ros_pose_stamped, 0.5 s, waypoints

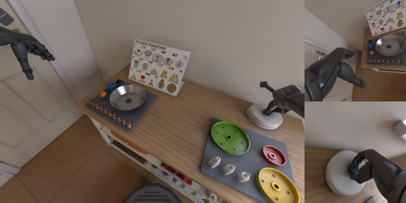R 522 -672 810, 0 -1 -100, 39 -92 1, 32, tips 15 24 124, 24 71 125, 6 70 125, -10 40 61, -21 40 54. L 470 388 1144, 0 0 -100, -100 0 0, 96, tips 15 12 123, 21 -106 124, 4 -106 125, -13 -107 122, -28 -104 102. Base. Head 0 46. Camera 92 -1 1381, 67 0 -75, 0 -100 0
right_pose: {position: {x: 0.5219, y: -0.6724, z: 0.8099}, orientation: {x: 0.980, y: 0.197, z: 0.000, w: 0.003}}
right_gripper: {position: 0.0319}
right_thumb: {thumb_x: 0.0148, thumb_y: 0.0236, thumb_z: 0.1240}
right_index: {index_x: 0.0243, index_y: 0.0707, index_z: 0.1254}
right_middle: {middle_x: 0.0055, middle_y: 0.0702, middle_z: 0.1252}
right_ring: {ring_x: -0.0099, ring_y: 0.0400, ring_z: 0.0609}
right_little: {little_x: -0.0206, little_y: 0.0398, little_z: 0.0544}
left_pose: {position: {x: 0.4697, y: 0.3879, z: 1.1438}, orientation: {x: 0.707, y: -0.707, z: -0.001, w: 0.002}}
left_gripper: {position: 0.0960}
left_thumb: {thumb_x: 0.0151, thumb_y: 0.0120, thumb_z: 0.1231}
left_index: {index_x: 0.0211, index_y: -0.1057, index_z: 0.1242}
left_middle: {middle_x: 0.0040, middle_y: -0.1062, middle_z: 0.1253}
left_ring: {ring_x: -0.0125, ring_y: -0.1069, ring_z: 0.1215}
left_little: {little_x: -0.0281, little_y: -0.1044, little_z: 0.1022}
base: {forward: 0.0000, left: 0.0000, turn_left: 0.000}
head: {pan: 0.001, tilt: 0.800}

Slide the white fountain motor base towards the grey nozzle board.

right_pose: {position: {x: 0.5449, y: -0.6299, z: 0.8093}, orientation: {x: 0.980, y: 0.197, z: -0.001, w: 0.000}}
right_gripper: {position: 0.0161}
right_thumb: {thumb_x: 0.0178, thumb_y: 0.0546, thumb_z: 0.1134}
right_index: {index_x: 0.0214, index_y: 0.0533, index_z: 0.1208}
right_middle: {middle_x: 0.0055, middle_y: 0.0538, middle_z: 0.1194}
right_ring: {ring_x: -0.0099, ring_y: 0.0409, ring_z: 0.0573}
right_little: {little_x: -0.0211, little_y: 0.0408, little_z: 0.0513}
left_pose: {position: {x: 0.4685, y: 0.3869, z: 1.1441}, orientation: {x: 0.707, y: -0.707, z: -0.001, w: 0.002}}
base: {forward: -0.0001, left: -0.0003, turn_left: -0.002}
